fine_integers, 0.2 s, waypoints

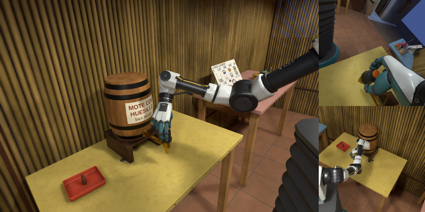R 515 -329 184, -1 0 -100, 15 99 0, 49, tips 15 15 125, 24 79 125, 7 79 125, -10 40 66, -21 39 60. Base. Camera 414 359 621, 17 -90 -40, -99 -16 -5
51526,-32875,18370,-2334,-31268,31,4877,1502,1488,12451,2367,7877,12548,666,7852,12516,-955,3999,6601,-2099,3932,5960,0,0,0

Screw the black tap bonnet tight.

51548,-32829,18449,-1990,-31370,-4,4848,1506,1487,12452,2413,7923,12551,664,7893,12520,-961,4021,6590,-2119,3964,5943,-5,-8,2
